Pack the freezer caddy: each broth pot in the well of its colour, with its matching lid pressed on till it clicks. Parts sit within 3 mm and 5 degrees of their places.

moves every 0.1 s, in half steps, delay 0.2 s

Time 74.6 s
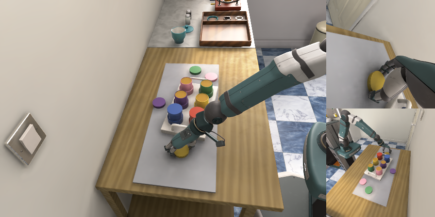C546 R499696380493597523404500472057t515512624i521583626m504584625e602594378

R504440507
R508418517500502500500
R515410535500506500500
R526416552500510500500
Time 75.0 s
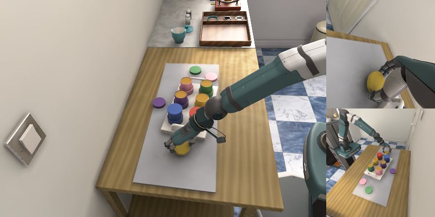C546 R500689380493597523404500472056t515511625i521582625m503582625e606592378

R533434572500516500500
R538454587500518500500
R544474595500520500500
R546488601500522500500
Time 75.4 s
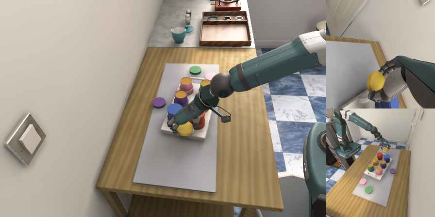C546 R505672391494597524402499479056t515511625i521582625m503582625e617588380

R548496603500524500500
R546500604501524499500
R545504600501522499500
R541506593501520499500
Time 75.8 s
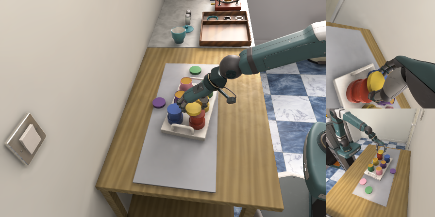C546 R514668411498597524400499495056t515511625i521582625m503582625e624586382

R531508569501516499500t500516498i500491499m501495499
R520510546500510500500
R510508523
hold
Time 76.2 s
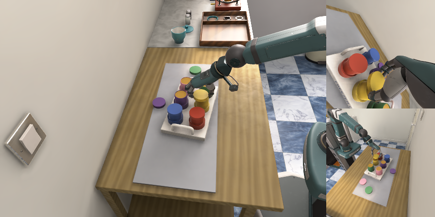C546 R523669428502597524400500510056t515511625i521582625m503582625e626586384

hold
hold
R501500501500500500500
R501500501
hold
